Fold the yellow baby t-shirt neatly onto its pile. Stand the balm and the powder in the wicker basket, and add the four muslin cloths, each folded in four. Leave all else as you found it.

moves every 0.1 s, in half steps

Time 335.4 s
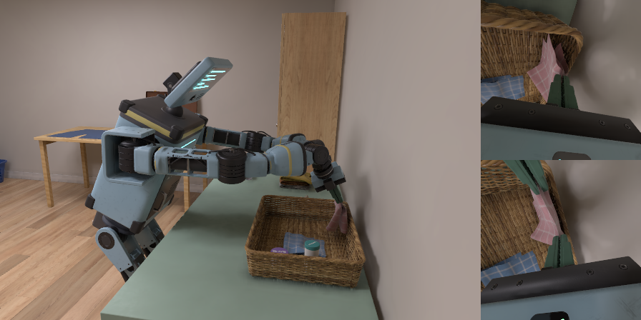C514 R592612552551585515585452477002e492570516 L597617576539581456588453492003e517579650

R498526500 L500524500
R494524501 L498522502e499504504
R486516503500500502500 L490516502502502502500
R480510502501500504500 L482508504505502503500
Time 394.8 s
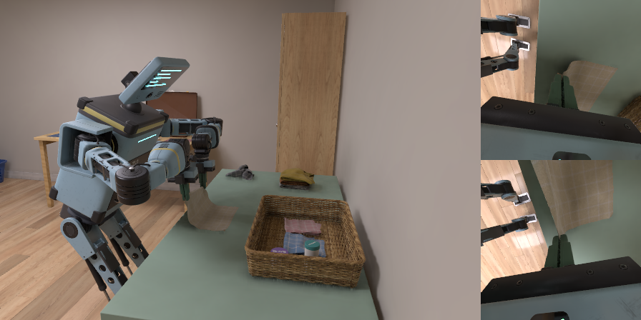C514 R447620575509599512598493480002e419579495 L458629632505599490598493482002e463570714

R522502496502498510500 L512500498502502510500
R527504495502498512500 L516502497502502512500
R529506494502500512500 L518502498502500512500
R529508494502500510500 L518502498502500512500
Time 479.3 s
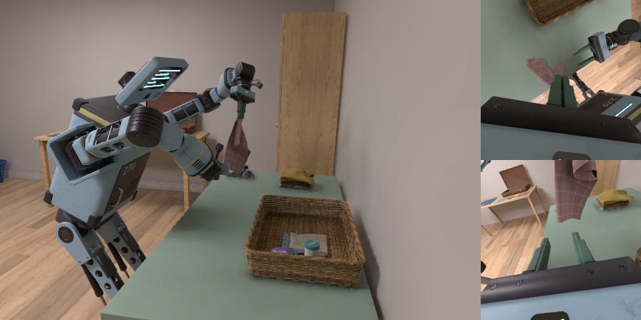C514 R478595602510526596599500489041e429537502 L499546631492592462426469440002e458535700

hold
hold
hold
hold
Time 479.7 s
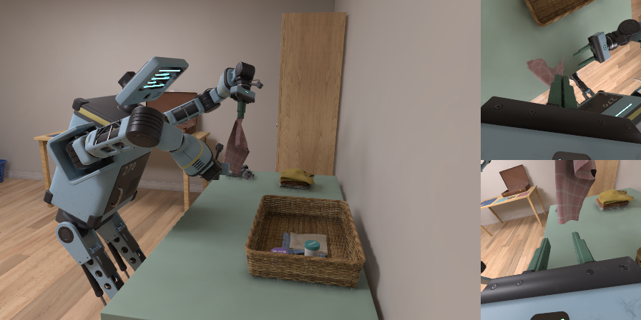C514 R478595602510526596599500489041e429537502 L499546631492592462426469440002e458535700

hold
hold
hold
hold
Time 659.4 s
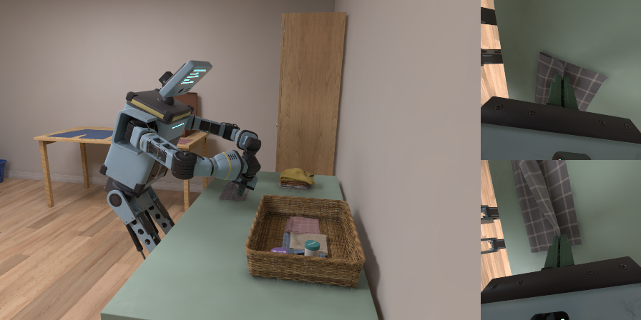C514 R501643653478584550593534485002e442590593 L499644709466594498593534484003e484589780

R520514496498500502500 L520512496
L506504499
hold
hold
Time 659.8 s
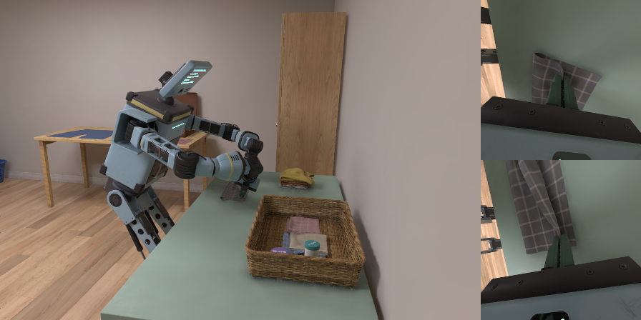C514 R502645653477584550593534485002e444591595 L501645709465594498593534484003e484589778

hold
R502498500500500498513 L502498502500500498513
R502496502501500496528 L502496502500500498528
R502494502501498496500 L502496500499500496500
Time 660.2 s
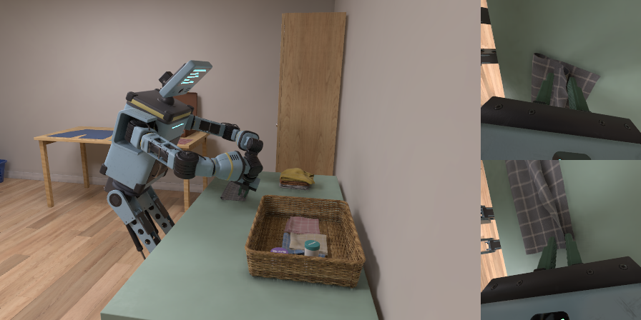C514 R503644653479584550593532485025e443590595 L501645709467594498593533484031e484589778

R504496499499498496500 L504498499501500496500
R508496498499500494500 L510500500501500494500
R508498500499500494500 L516502499499500494500
R512500500499500494500 L524502495499500494500
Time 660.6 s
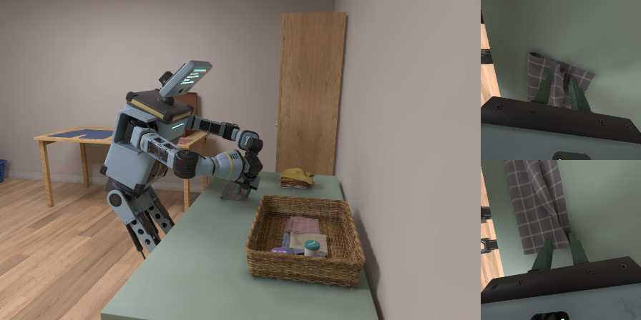C514 R504643653482585549595529486030e443590595 L504645709471596498594529484031e485589778

R514500499498500492500 L531502494498500492500
R516500497498500492500 L535502493498500492500e504488487
R514500497499500494500 L535502493498500492500
R512498498499500494500 L533502493498500492500
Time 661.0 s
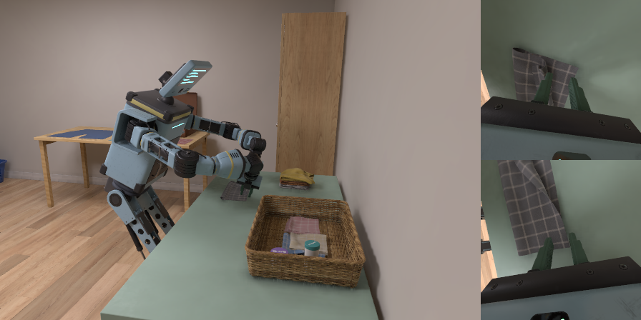C514 R507643652486587548596524485030e444589595 L511645707476597497596523484031e485587775

R510496498498500492503 L526500497498500492503
R508480498498500490500 L520482498498498492500
R504466499498500492500 L514466497498498492500
R504454499500500492500 L512452498498500490500
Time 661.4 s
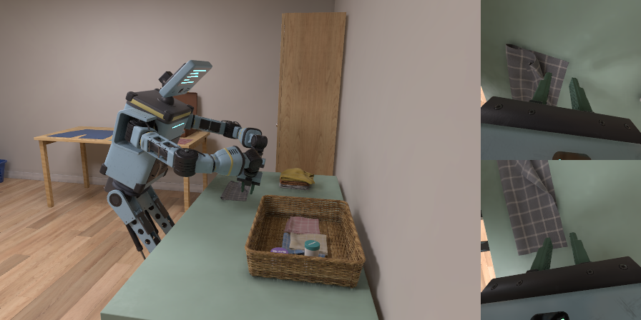C514 R509638652492588547597517485033e443587594 L515640707482598495597517484034e486585775

R502450500498498490506 L508448500500498490505
R500456500496490491500 L504456499500488492500
R500466498495480493503 L500466500499478494504
R500474500495476495500 L494472501497472495500
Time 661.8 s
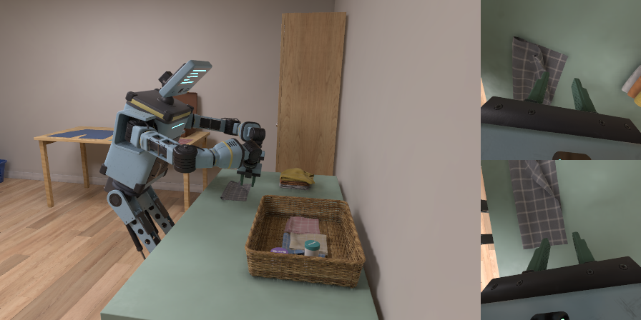C514 R509630652493590544599511494042e443583592 L516632707488599493599511495043e486581777

R500476502495474495504 L492472502499470494503e500484522
R499476504493474493500e514476509 L488472500499472494500e500482520
R499478504493474493503 L482474502499472494504
R499478504493474493500 L478476504499470494500
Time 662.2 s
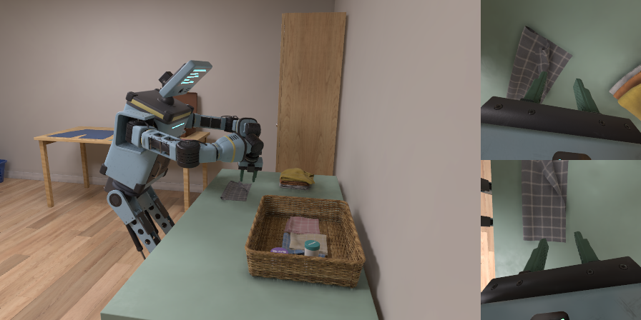C514 R509625653489592538599506513049e446579594 L512626707495599491598506517050e486578782

R497484507493474493504 L475478505499470494503
R500484508493474493500 L473480505499472494500
R500486508495476493504 L468484504497472496504
R500488508495476493500 L463486507497472496500
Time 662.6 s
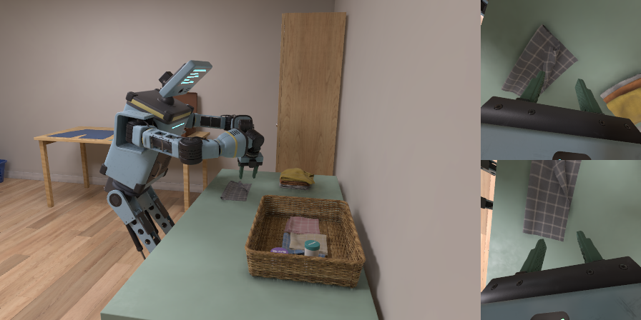C514 R508621654488594531595502531057e448576597 L506622708502599489593503537057e485577787

R498492511493474495503 L459490508499472494504
R498494513493474493500 L455492509499472494500
R498496511493476493500 L455496509499474496500
R497498507497486496500 L471498506500484498500
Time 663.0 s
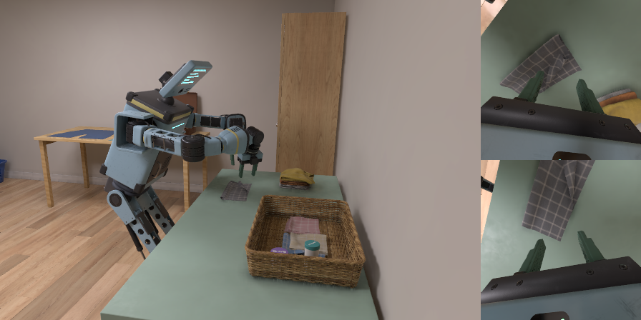C514 R508620657487596524588500548060e451574600 L497620710508599489584499555061e484577791

hold
R502500500500500500500
R502500500 L502500500500500500500
L500500500
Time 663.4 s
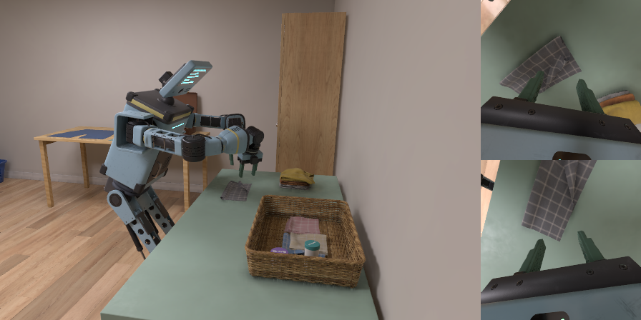C514 R508620657487596524588500548060e451574600 L497620710509599489583499556061e484577791

hold
R498500498500498500500 L500502498500498500492
R494500489500486500500 L498508488502488502500e505496485
R490500480500476500503 L496514478503476505491
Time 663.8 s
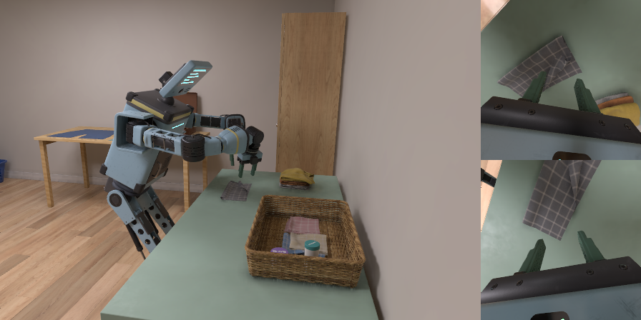C514 R507620655486596523584500554061e451574600 L496621709508599491580499561046e485577790

R489500476500470500500 L496516472503470505500
R489500478502468498500 L496520472503468505493
R492500479500468498500 L495520475503468505500
R492502479500470500500 L495520475503468505492
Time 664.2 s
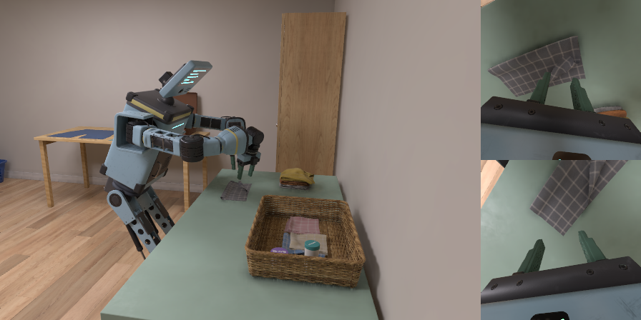C514 R505620650482597519569498572063e449574598 L496625703506600494563501578031e486579782

R493500483500470500500 L497522474503470505500
R493500483500470500503 L497524474503470505493
R493500487500468498500 L497522476503468505500
R494500489500470498500 L497522476503468505492
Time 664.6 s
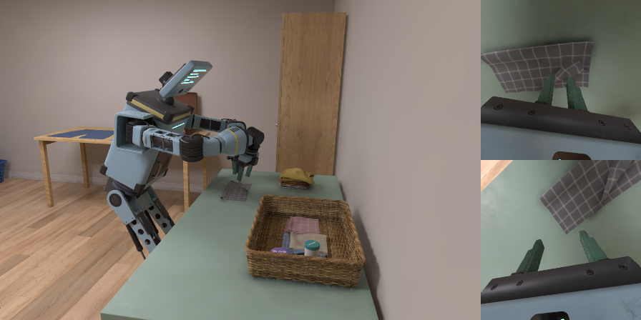C514 R503620647479597515551498586066e449574598 L495630697503600498543501590016e486582775

R496500493500470498500 L497524476503470505500
R499500494500472500500 L497526476503470505496
R499500496500482500500 L499526476503472504500e498508472
L499526474500476500500
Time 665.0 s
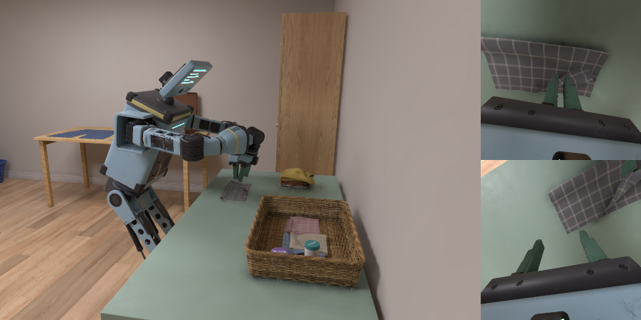C514 R503620646478597511536498593066e450573599 L495636692500600501523500597011e486585768

L500528471500478500500
L501530473500476500496
L502528479500476500500
L501526485500480500500
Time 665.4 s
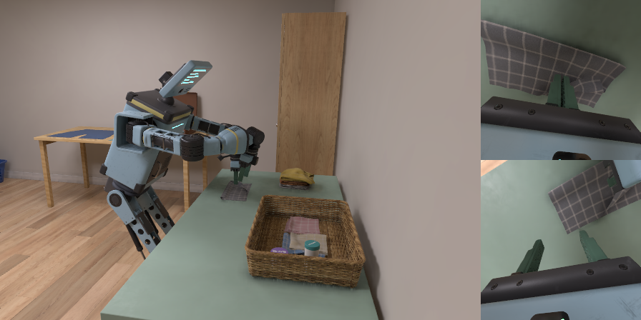C514 R503620646478597511537498593066e450573599 L495642687499600501506499600003e485588763

L501526494500488498500
L502524498
L502522502
L502520502
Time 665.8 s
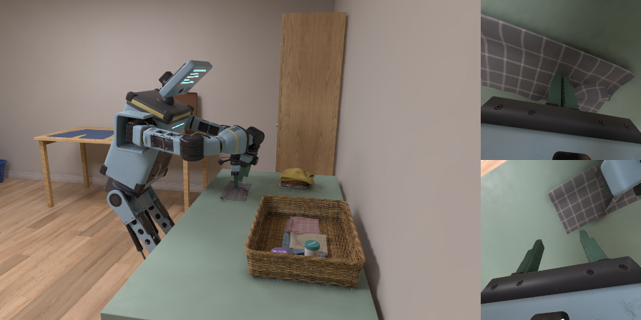C514 R503620646478597511537498593066e450573599 L495647687500600501502499600003e484591762

L502514502
L502510502
L503504504
L505502505
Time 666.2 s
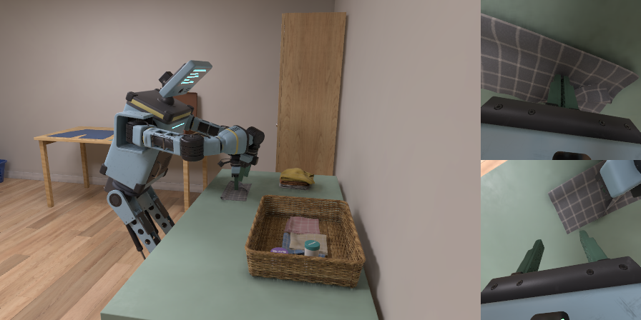C514 R503620646478597511537498593066e450573599 L496649687500600501502499600003e484592762

L507500507
L510500510
L511500514
L511500514
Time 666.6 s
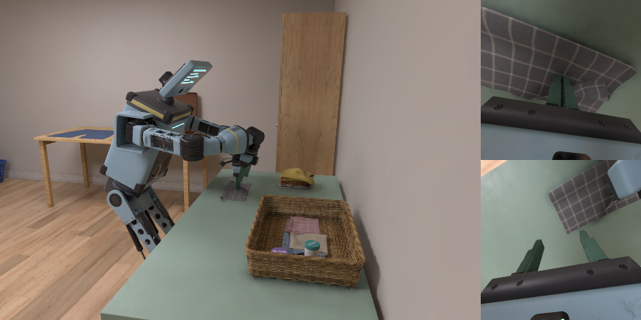C514 R503620646478597511537498593066e450573599 L498649690501600501502499600003e484592764

L511500516
L514500518
L514500518
L512500518
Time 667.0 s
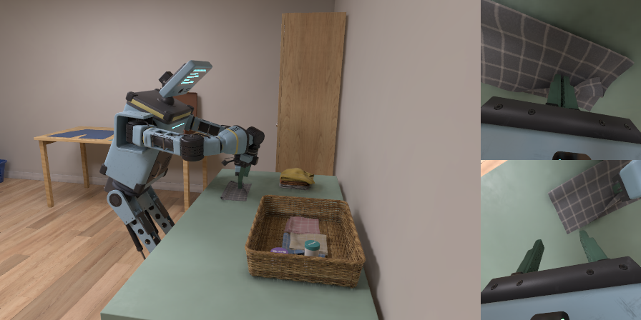C514 R503620646478597511537498593066e450573599 L501649693500600500502500600003e484592767

L512500518
L511500516
L511500514e503492514
L511500516
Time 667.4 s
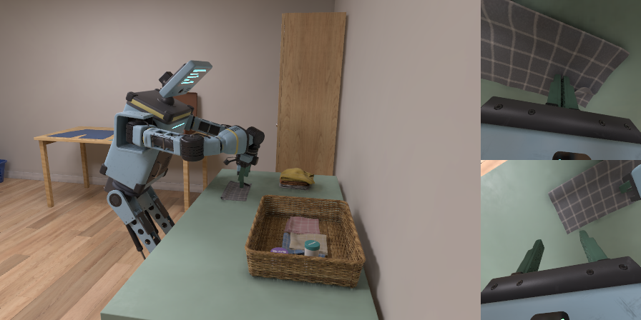C514 R503620646478597511537498593066e450573599 L503649697500600500502500600003e484591770

L511500516
L511500514
L509500515
L509500516
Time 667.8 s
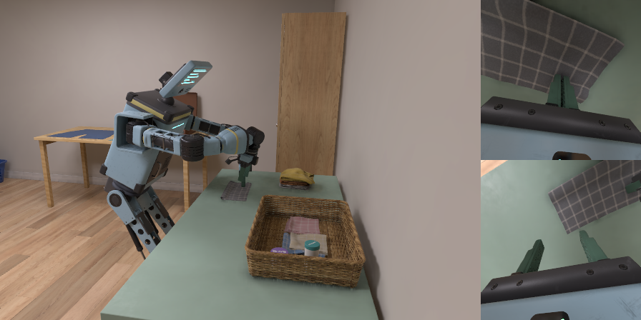C514 R503620646478597511537498593066e450573598 L505649700500600500502500600003e485590773

L509500516
L511500516
L511500514
L511500516
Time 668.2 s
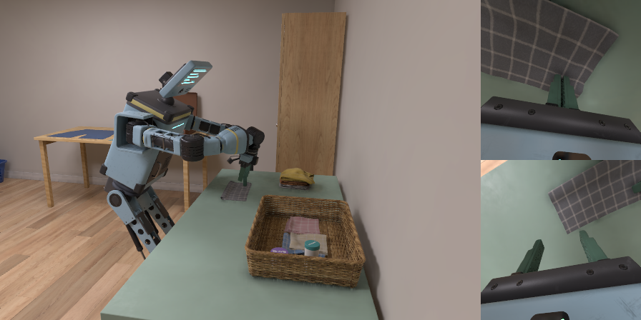C514 R503620646478597511537498593066e450573598 L507649703500600500502500600003e484590776

L511500516
L513500516
L516500517
L516500517
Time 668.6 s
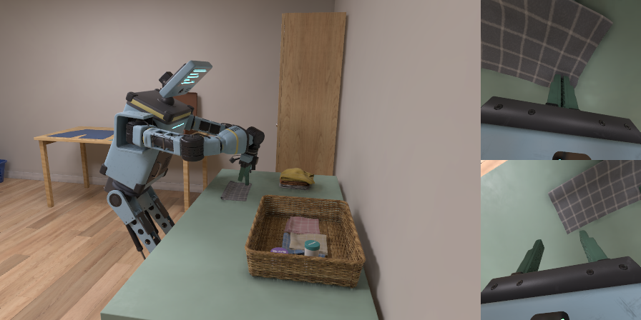C514 R503620646478597511537498593066e450573598 L510649707500600501502499600003e484590779

L516498517
L513498516
L511498512
L508498511500500500509
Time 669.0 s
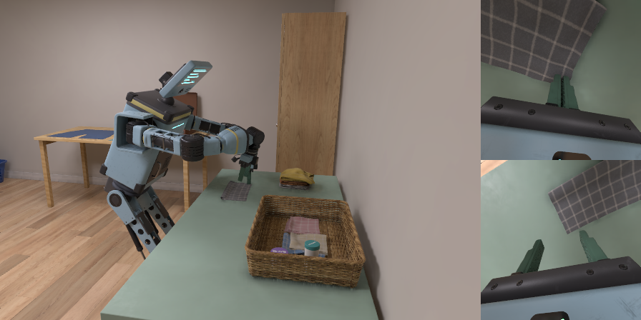C514 R503620646478597511537498593066e450573598 L513648710500600500502500600003e484590781

L502490512
L496480511500500500512
L488464511e501478516
L482450510500500500509e504472518
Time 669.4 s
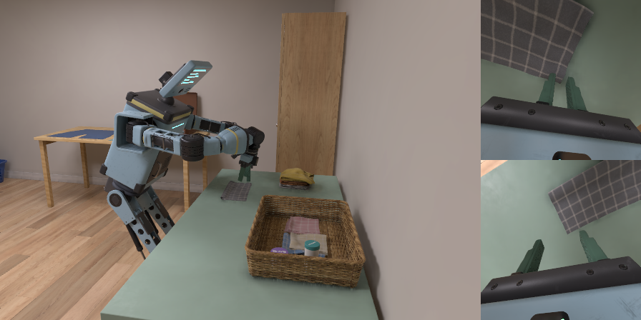C514 R503620646478597511537498593066e450573598 L512642713501600500502500600028e484587784

L478440511e504470518
L475442509
L485458507
hold
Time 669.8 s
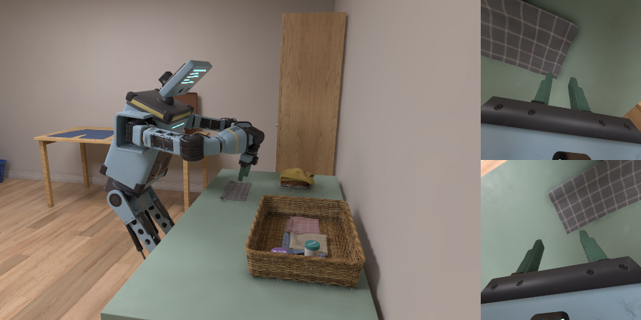C514 R503620646478597511537498593066e450573599 L507633714501600500502500600030e484582787

hold
hold
L500500498
hold
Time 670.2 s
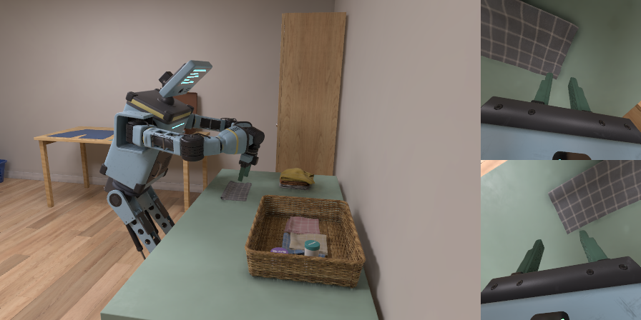C514 R503620646478597511537498593066e450573599 L508633714500600500502500600030e485582787

hold
L500500498
hold
hold
hold
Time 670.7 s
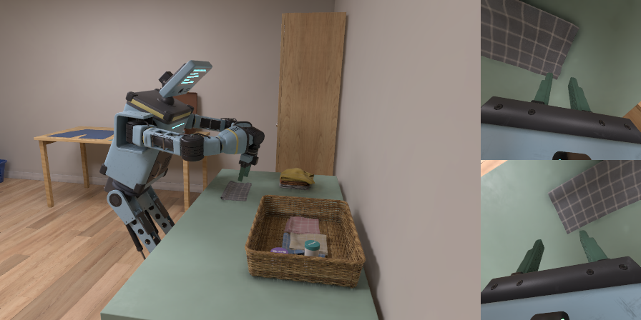C514 R503620646478597511537498593066e450573599 L507633714500600500502500600030e485582787

R503508516500496502500 L476500493499502496507
R504518530500492502500 L452500485498504492513
R503522538500490502500 L443502479498506490500
R505522538500490502500 L446500476498506490506
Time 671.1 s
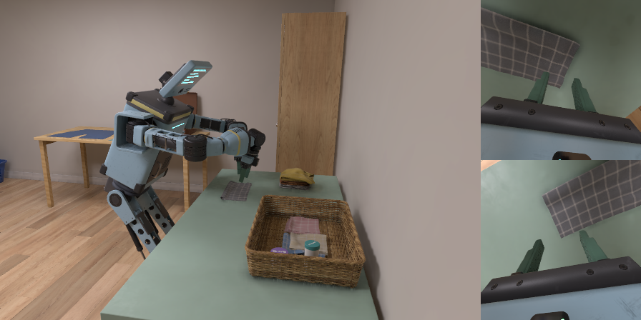C514 R504624652476596510531498595066e452574603 L498633710506600499506501600048e484583787

R506524542498490502500 L451500471498506490500
R505524544498490502500 L459502469498504490506
R505524544500490502500 L465502466498506492500
R505526544500490500500 L470504463498506492505
